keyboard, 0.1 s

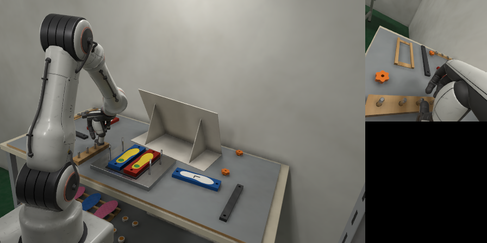R -323 619 1118, -4 100 5, -58 -7 81, 10, tips 25 44 155, 25 89 157, 9 62 105, -14 58 94, -31 56 84. Base. Camera 683, 4 39 92, 99 -11 0

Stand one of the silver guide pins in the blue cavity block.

> f2
